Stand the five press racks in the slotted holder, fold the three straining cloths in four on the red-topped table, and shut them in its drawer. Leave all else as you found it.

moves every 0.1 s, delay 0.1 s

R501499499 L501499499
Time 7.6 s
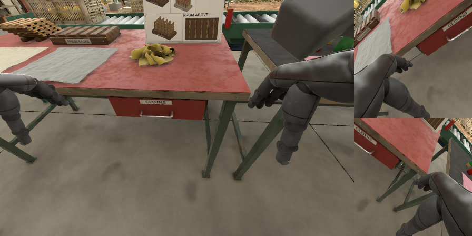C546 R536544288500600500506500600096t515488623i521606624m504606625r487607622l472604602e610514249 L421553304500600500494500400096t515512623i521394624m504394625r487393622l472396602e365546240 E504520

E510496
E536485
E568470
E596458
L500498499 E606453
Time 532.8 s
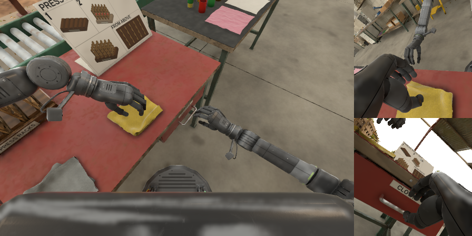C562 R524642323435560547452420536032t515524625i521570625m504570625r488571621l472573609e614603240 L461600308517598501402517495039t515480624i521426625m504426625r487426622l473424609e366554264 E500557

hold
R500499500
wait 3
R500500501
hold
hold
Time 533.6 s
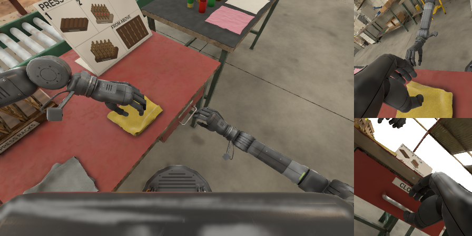C562 R523645324434557549454418534032t515524625i521570625m504570625r488571621l472573609e611605240 L461600308517598501402517495039t515480624i521426625m504426625r487426622l473424609e366554264 E500557

hold
R499500501
R498502502
R496503503
R496503503
R496502503
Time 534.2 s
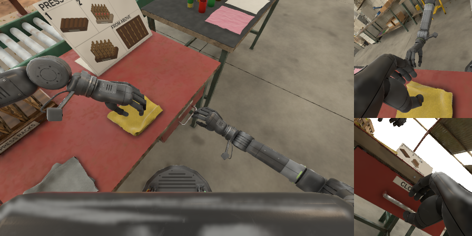C562 R522646324434557548454418534032t515524625i521570625m504570625r488571621l472573609e610606241 L461600308517598501402517495039t515480624i521426625m504426625r487426622l473424609e366554264 E500557

R496502503
R496503503
R496503502
R496503502
R496503503
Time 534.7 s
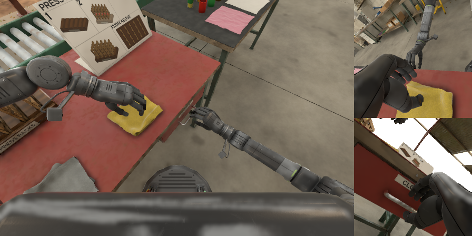C562 R519647326434557548454418534032t515524625i521570625m504570625r488571621l472573609e608608243 L461600308517598501402517495039t515480624i521426625m504426625r487426622l473424609e366554264 E500557

R496503503
R496503503
R496502503
R497502503
R497503502
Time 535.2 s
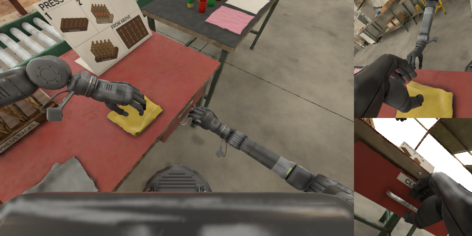C562 R517649327434557548454418534032t515524625i521570625m504570625r488571621l472573609e606609244 L461600308517598501402517495039t515480624i521426625m504426625r487426622l473424609e366554264 E500557

R496504502
R496503503
R496502503
R497503503
R496503503
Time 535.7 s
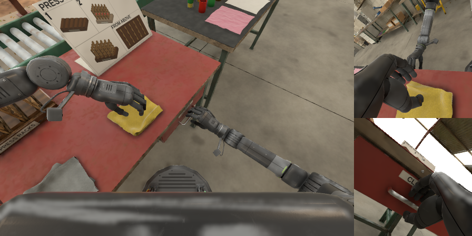C562 R515651329434557548454418534032t515524625i521570625m504570625r488571621l472573609e604611246 L461600308517598501402517495039t515480624i521426625m504426625r487426622l473424609e366554264 E500557

R496502502
R498501501
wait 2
R500499500
hold
Rt500506500i500495500m500495500r500495500l500495500
hold
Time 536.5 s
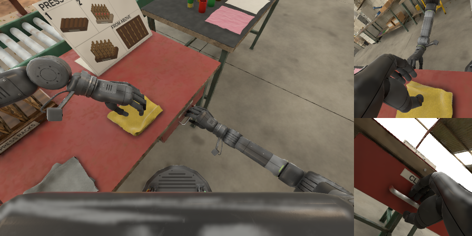C562 R514652330434557548454418534032t515524625i521570625m504570625r488571621l472573609e602612247 L461600308517598501402517495039t515480624i521426625m504426625r487426622l473424609e366554264 E500557

Rt500506500i500495500m500495500l500495500
Rt500505500i500495500m500495500r500495500l501495500
Rt500504500i500495500m500495500l501495500
Rt500505500i500495500m500495500r500495500l500495500
Rt500505500i500495500m500495500r500495500l500495500
